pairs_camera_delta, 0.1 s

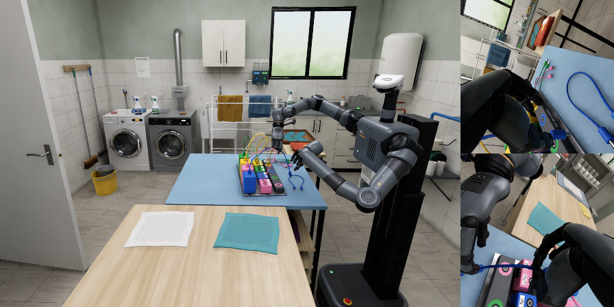R 279 -14 1540, 0 94 34, -24 33 -91, 0, tips 18 39 108, 25 54 109, 6 45 63, -14 43 56. L 380 69 1537, -42 70 57, -27 51 -82, 45, tips 17 -16 124, 26 -78 125, 6 -78 125, -15 -78 121. Base. Camera 736, 0 -94 -34

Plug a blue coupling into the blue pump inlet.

R: position x=+1 y=+0 z=+1 rotation rx=+0.0 ry=+0.0 rz=+0.0 thumb thumb_x=+0 thumb_y=+6 thumb_z=-3 index index_x=+0 index_y=-5 index_z=-3 middle middle_x=+0 middle_y=+0 middle_z=+1 ring ring_x=+0 ring_y=+0 ring_z=+0 | L: position x=-22 y=+18 z=+7 rotation rx=-1.0 ry=+3.3 rz=-0.4 grip=-9 thumb thumb_x=+0 thumb_y=-8 thumb_z=-1 index index_x=+0 index_y=+5 index_z=-1 middle middle_x=+0 middle_y=+2 middle_z=-1 ring ring_x=+0 ring_y=+3 ring_z=+0 | base forward=+0 left=+0 turn_left=+0.0
